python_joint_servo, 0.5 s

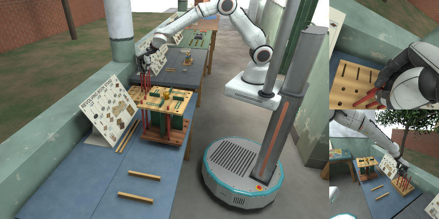R joints -30 37 85 -41 33 42, 721 344 246, 0 0 -100, 100 9 0, 0, tips 22 57 176, 34 80 178, 9 76 177, -14 57 90, -30 56 81. Torso joints 575. Base. Camera -262 1303 816, 54 -64 -55, -77 -63 -1
arm.servo_j([-0.530, 0.637, 1.477, -0.718, 0.578, 0.728])
arm.gripper.move(0.000)
arm.move_thumb(0.022, 0.057, 0.176)
arm.move_index(0.034, 0.080, 0.178)
arm.move_middle(0.009, 0.076, 0.177)
arm.move_ring(-0.014, 0.057, 0.090)
arm.move_little(-0.030, 0.056, 0.081)
torso.move(0.575)
base.move(0.000, 0.000, 0.000)

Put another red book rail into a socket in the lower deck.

arm.servo_j([-0.531, 0.602, 1.462, -0.686, 0.628, 0.664])
arm.move_thumb(0.022, 0.064, 0.173)
arm.move_index(0.033, 0.074, 0.176)
arm.move_middle(0.009, 0.074, 0.175)
arm.move_ring(-0.014, 0.058, 0.084)
arm.move_little(-0.030, 0.057, 0.076)
